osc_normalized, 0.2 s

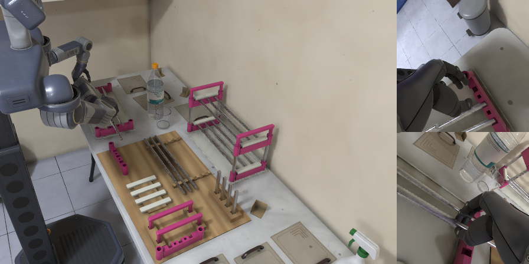R 363 285 818, 0 0 -100, 100 -6 0, 9, tips 15 33 124, 24 57 126, 7 58 125, -10 43 56, -22 41 51. L 342 624 841, 41 -2 -91, 91 -7 41, 27, tips 15 -26 124, 24 -68 126, 6 -68 126, -10 -40 66, -21 -39 59. Base. Camera -39 -1189 1868, 43 67 -61, 86 -50 6

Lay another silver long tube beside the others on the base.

[0.001, 0.002, -0.001, 0.000, 0.000, 0.000, 1.00, 0.000, 0.000, 0.000, 0.000, 0.000, 0.000, 0.000, 0.000, 0.000, 0.000, 0.000, 0.000, 0.000, 0.000, 0.000, 0.000, 0.000, 0.000, 0.000, 0.000, 0.000, 0.42, 0.000, 0.000, 0.000, 0.000, 0.000, 0.000, 0.000, 0.000, 0.000, 0.000, 0.000, 0.000, 0.000, 0.000, 0.000, -0.050, 0.296, 0.000]
